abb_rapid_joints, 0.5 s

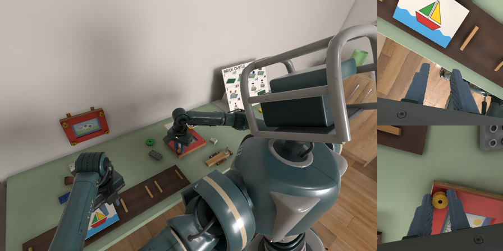R joints 67 5 -71 83 -115 103 134, 451 38 42, 0 0 -100, 89 46 0, 21. L joints 114 97 -105 127 -86 100 -131, 298 404 132, -1 0 -100, 31 -95 -1, 31. Torso joints 269. Base. Camera -73 397 726, 61 -47 -64, -58 -81 5
T_ROB_R: MoveAbsJ [67.4,4.6,-70.9,82.8,-115.3,102.8,133.7], vmax, fine, tool0;
T_ROB_R: g_MoveTo 21.0;
T_ROB_L: MoveAbsJ [113.8,96.6,-104.7,127.1,-86.4,99.5,-130.9], vmax, fine, tool0;
T_ROB_L: g_MoveTo 30.5;
Set_torso [269.4];
Set_base [0.0,0.0,0.0];

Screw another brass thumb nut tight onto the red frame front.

T_ROB_R: MoveAbsJ [67.3,4.6,-71.0,82.8,-115.5,102.7,137.5], vmax, fine, tool0;
T_ROB_R: g_MoveTo 29.2;
Set_base [0.2,-0.1,0.0];
